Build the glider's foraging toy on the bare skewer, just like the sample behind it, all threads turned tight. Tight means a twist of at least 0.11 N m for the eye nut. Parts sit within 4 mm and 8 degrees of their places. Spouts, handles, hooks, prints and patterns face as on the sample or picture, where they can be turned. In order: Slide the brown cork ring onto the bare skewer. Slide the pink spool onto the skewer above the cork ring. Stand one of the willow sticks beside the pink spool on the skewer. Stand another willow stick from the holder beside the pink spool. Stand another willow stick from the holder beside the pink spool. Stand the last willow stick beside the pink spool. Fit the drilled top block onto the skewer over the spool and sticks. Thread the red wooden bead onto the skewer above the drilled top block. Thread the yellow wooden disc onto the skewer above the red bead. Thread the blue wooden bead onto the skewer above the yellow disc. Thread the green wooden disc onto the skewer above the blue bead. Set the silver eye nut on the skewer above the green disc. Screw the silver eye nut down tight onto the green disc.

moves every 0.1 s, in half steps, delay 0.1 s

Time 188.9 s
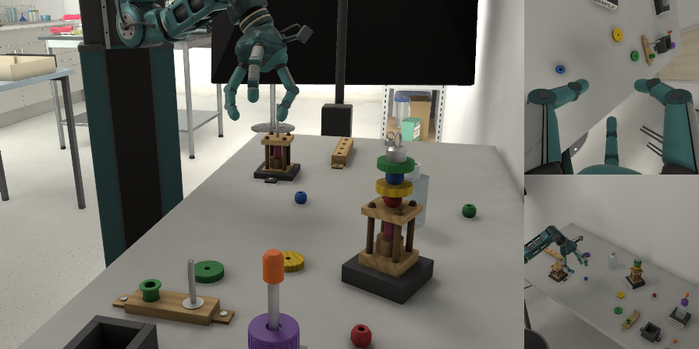C519 R495544476490579439409468473078t500453652i541523652m459524652e435513544

B500500479
B502500492
R504500501 B508500499
B519500501
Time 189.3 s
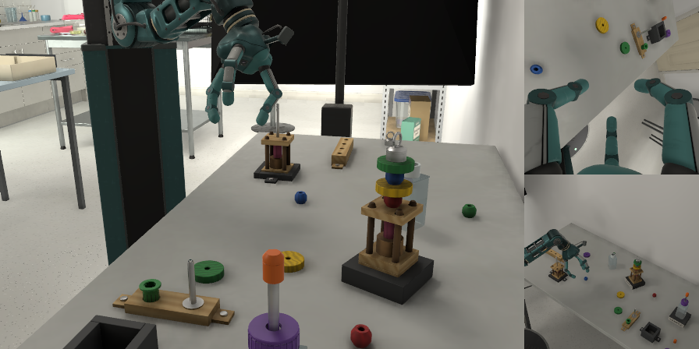C519 R488544470486579440407468480078t500453652i541523652m459524652e433513543

R501502496 B531500501
B542500501
B551500500
B559500500
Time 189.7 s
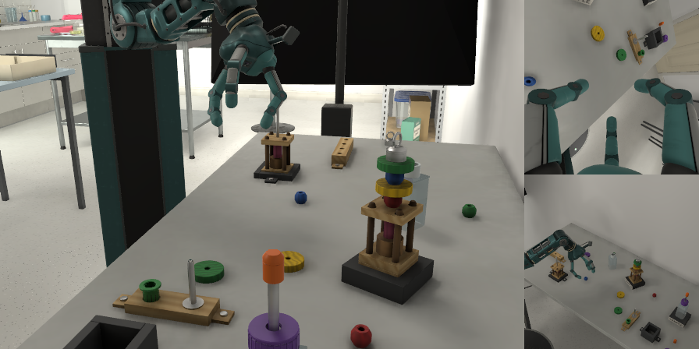C519 R491544460486578439408468480078t500453652i541523652m459524652e435513532

R501502498 B564500500
B568500500
B570500500
B570500500
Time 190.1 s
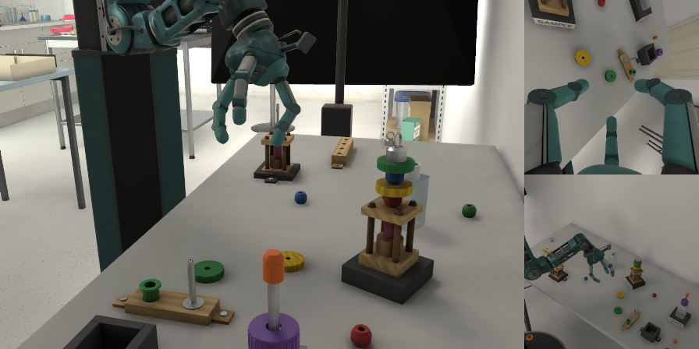C519 R495544434486578440408468480078t500453652i541523652m459524652e439513506

B568500500
B564500500
B558500500
B550500500
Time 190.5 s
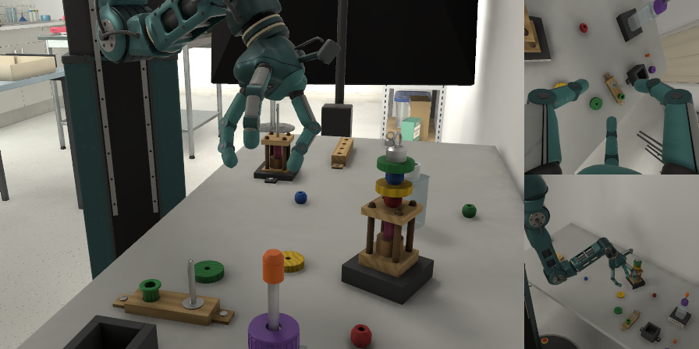C519 R500545406486579440408468480078t500453652i541523652m459524652e444513479

B541500499
B530500499
B519500500
hold
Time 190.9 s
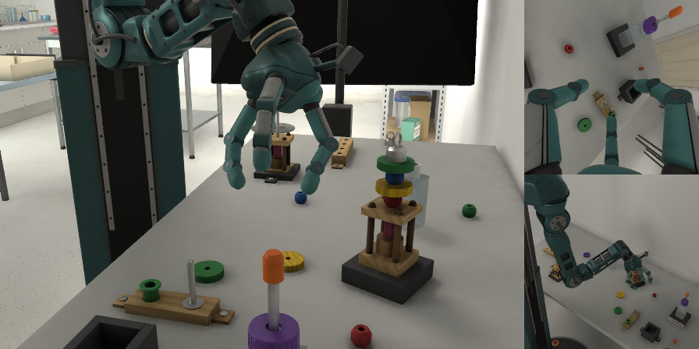C519 R503545388486579440408468480078t500453652i541523652m459524652e447513461

hold
hold
hold
hold
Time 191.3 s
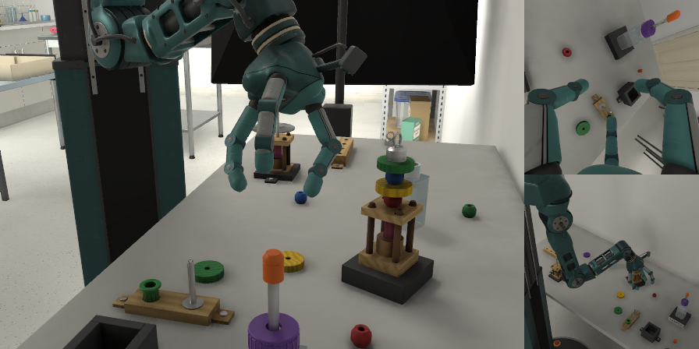C519 R503544387486578440408468480078t500453652i541523652m459524652e447513459

hold
R501502498
R500512500e500512500
R499528502e500528500
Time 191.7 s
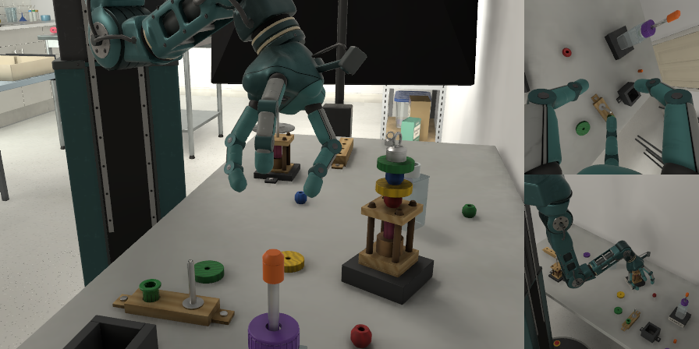C519 R503545387486579440408468480078t500453652i541523652m459524652e447513459

R499542502e500542500
R500550500e499546502
R501550498e499546502
R500542500e500544500
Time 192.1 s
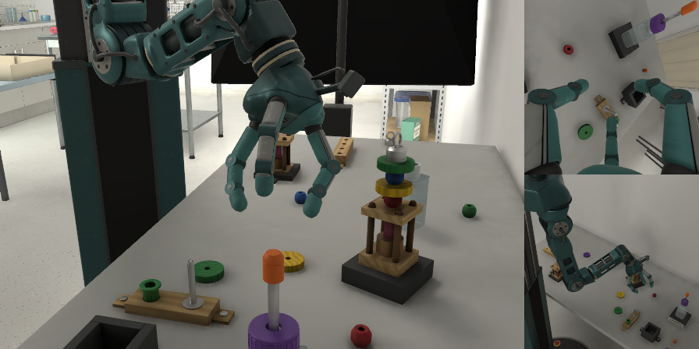C519 R503552387486578440408468480078t500453652i541523652m459524652e447520459

R500524500e502534499
hold
hold
hold
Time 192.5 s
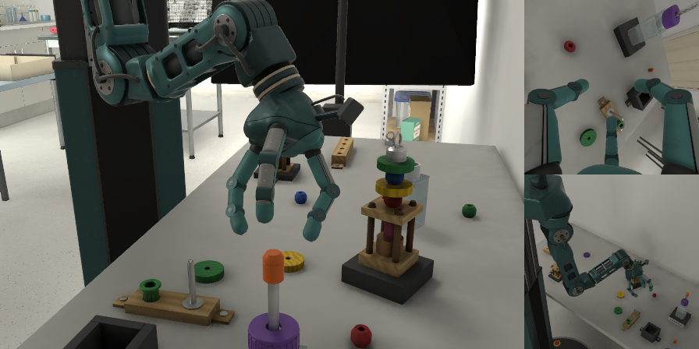C519 R503558387486578440408468480078t500453652i541523652m459524652e447527459

hold
hold
R500502494500496500500t500506500i495497500m505497500
R503504484500492500500t500511500i490494500m510494500
R507508464500486500500t500512500i490494500m510494500
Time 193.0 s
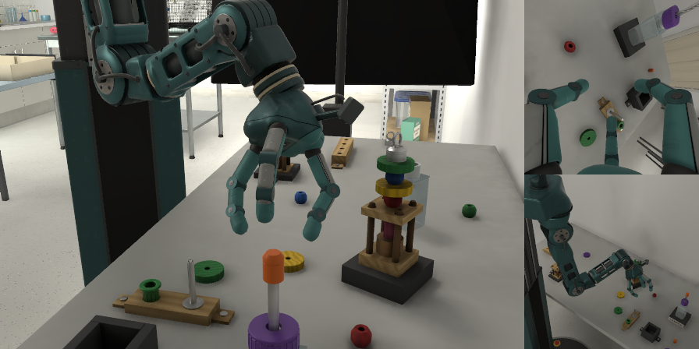C519 R503558387486578440408468479076t500454652i540523652m460523652e447527459

R511510449502480499500t500512500i490494500m510494500
R517514436502472499500t500505499i494497499m506497499
R522518434502466499500t500515495i481489493m520489493
R534520452502462499500t500502500i498499500m503498500
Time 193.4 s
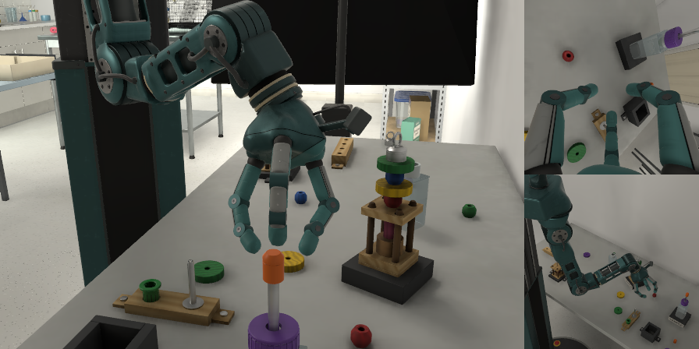C519 R506560377495579439411468466049t500468652i528516652m471517652e450526454

R546520479502462499500t500509498i490494497m510494497
R560520510502462501500t500495502i507504503m493504503
R566520531502464501500t500496502
R560526535502468499500t500494502
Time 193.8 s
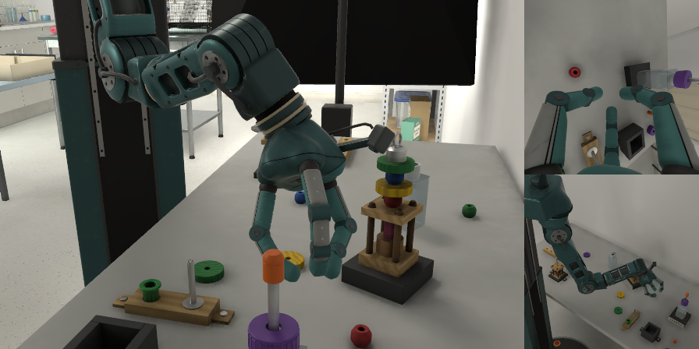C519 R515565371511580441424469443030t500476650i520511650m481511650e454523446

R546532527502476499500
R528534513501486498500
R514530502
R502518499
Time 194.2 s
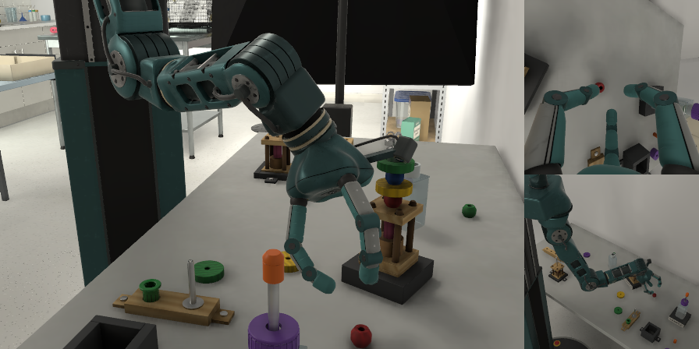C519 R526571377521581445435470431043t500470652i526515652m474515652e457522445

hold
hold
hold
R501508498
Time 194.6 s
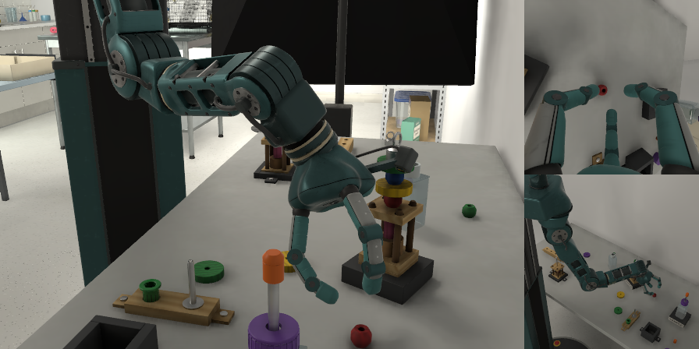C519 R526573377522580445435470430044t500470652i526515652m474515652e457522445

R501518496
R504530493
R505536489
R507538485
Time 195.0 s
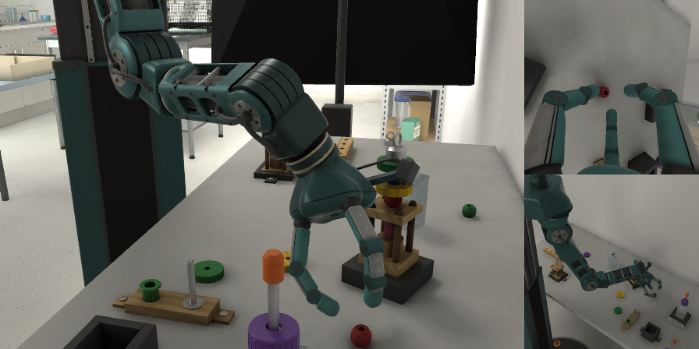C519 R526577376522581445435470430044t500470652i526515652m474515652e458522444

R507532483
R507524485
R504516489
R502508494
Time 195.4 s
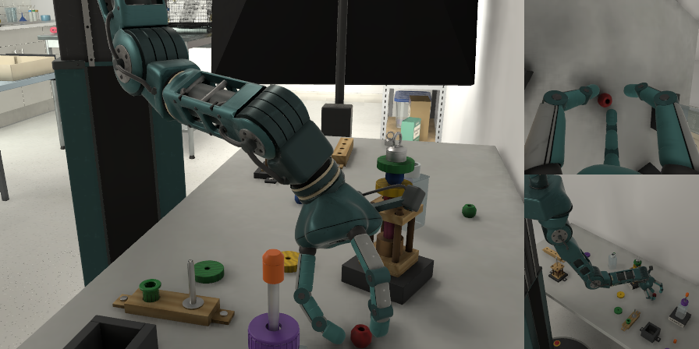C519 R528583373522580445435470430044t500470652i526515652m474515652e460520441

hold
R500502500
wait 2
Rt500502500i498499500m502499500
Rt500508500i494496500m507496500
Rt500511500i490495500m510494500
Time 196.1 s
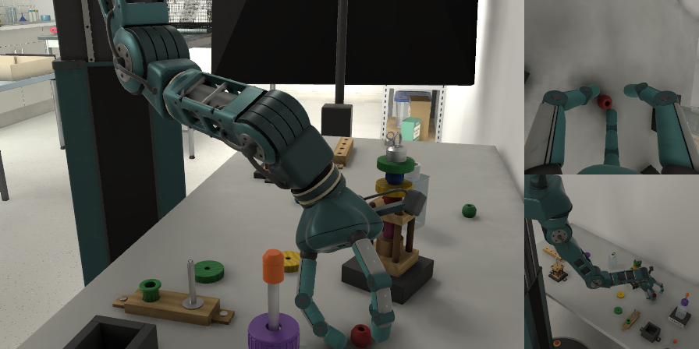C519 R528584372522581445435470430043t500471652i526515652m474515652e461519440

Rt500505500i496497500m504498500
Rt500503499i495497498m505497498
Rt500506497i492495496m508495496
Rt500508496i490494495m511494495
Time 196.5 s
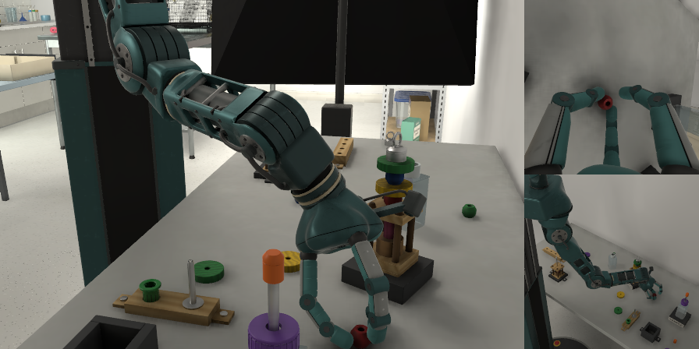C519 R528584372522581445435470430027t500479652i519511652m481511652e461519440

Ri493496497m509495496
hold
Rt500507498
hold
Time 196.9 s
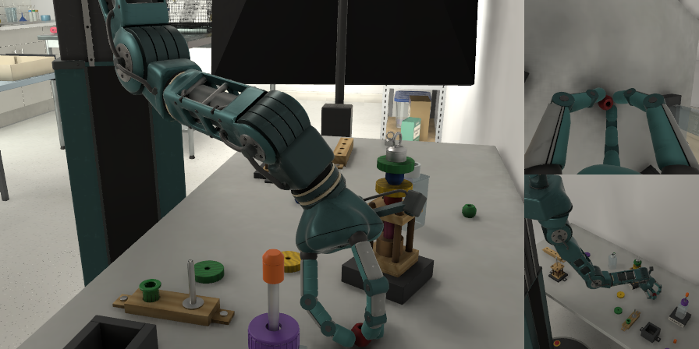C519 R528584372522581445435470430017t500480651i510506648m483510651e461519440

R500488500
R499474502
R499450504500496500500
R498430512499490502500
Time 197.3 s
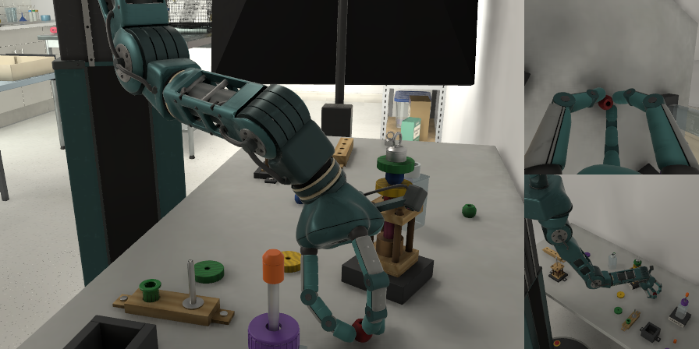C519 R528582372522581445435470430017t500480652i509505647m483510651e461520441

R494416532499488502500
R492414554500486500500
R490422574500484500500
R490434587500482500500
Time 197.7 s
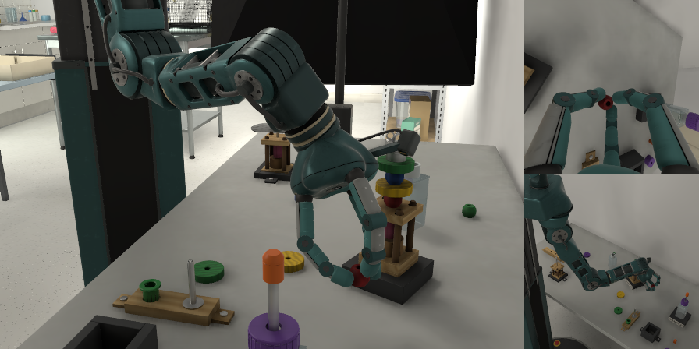C519 R527566378526580447440470426017t500480652i509505647m483510651e458522445

R489452597500482500500
R487468603502484501500
R487480596502486501500
R489486582500488500500
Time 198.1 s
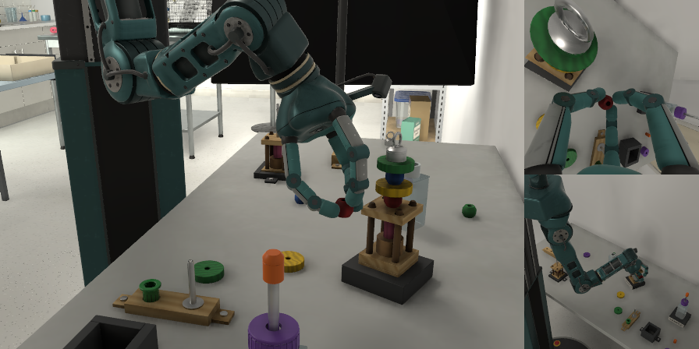C519 R525555398532580450450470419017t500480652i509505647m483510651e452526454

R492490560500490500500
R495494538
R499498516
hold
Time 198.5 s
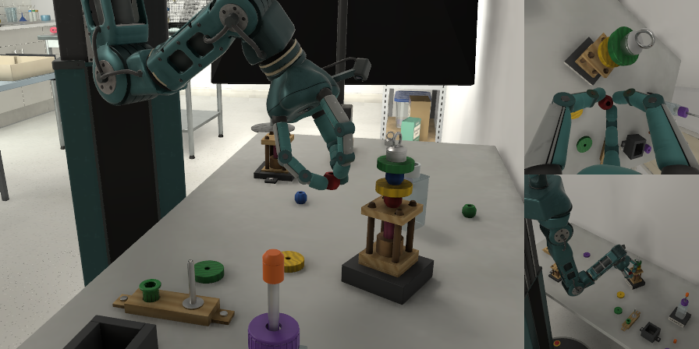C519 R523553411536580452455470416017t500480652i509505647m483510651e447527460

hold
R500500500500498500500
hold
hold
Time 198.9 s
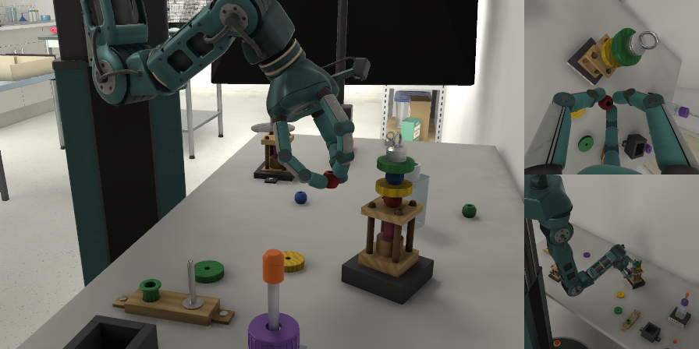C519 R523553412536581453456470415017t500480652i509505647m483510651e447527461

B500500501
B500500508
B500500520
R502500501 B500500536
B500500550
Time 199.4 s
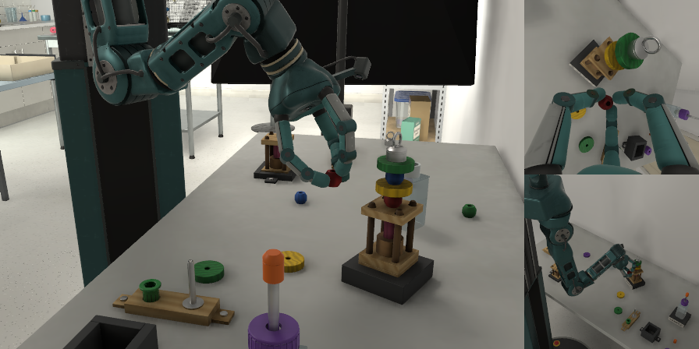C519 R525553414537581454458470414017t500480652i509505647m483510651e447527461

B500500561
R501500502 B500500570
B500500575
B500500578
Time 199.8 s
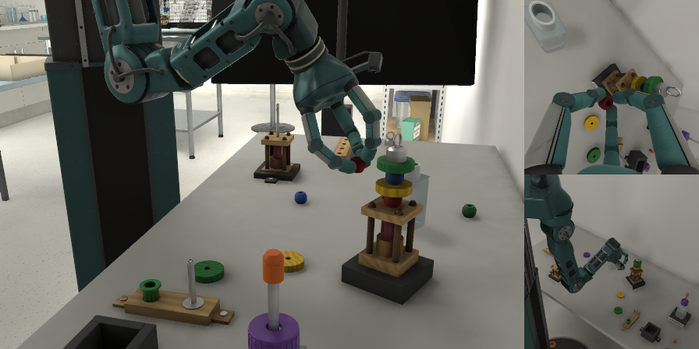C519 R536553430544581460473470409017t500480652i509505647m483510651e452527464

B500500577
B500500574
Rt500508497m507494497 B500500566
B500500557
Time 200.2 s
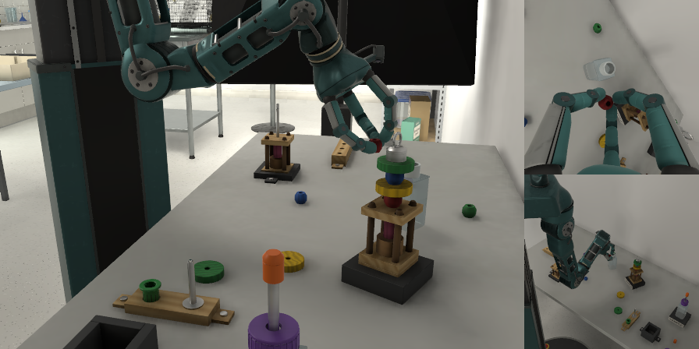C519 R547553454552581471493470405017t500480652i509505647m483510651e457527469

B500500546
Rt500507497m509494496 B500500532
R499500498 B500500516
R499500496 B496500505
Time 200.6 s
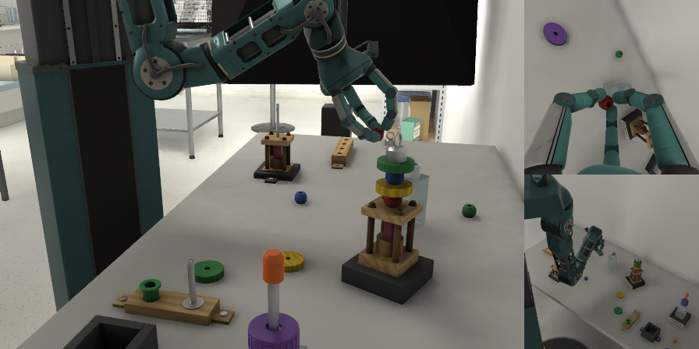C519 R550553470555581478507470405017t500481652i509505647m482510652e459527472

B485500499
B470500499
B456500499
B445500500
